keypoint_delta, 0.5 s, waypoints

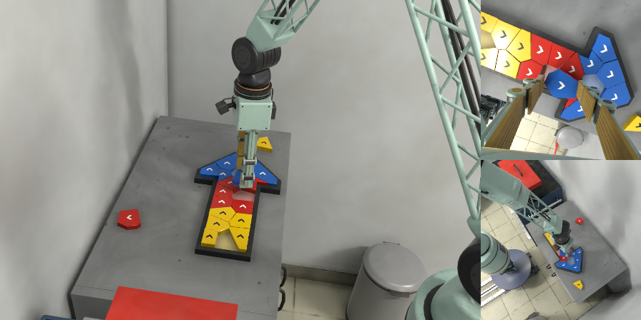R 72 799 1016, 0 100 -2, -13 2 99, 68. Base. Camera 886, 5 60 80, 100 -8 0

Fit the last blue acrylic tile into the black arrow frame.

R498511570480503516523498497 B500500500
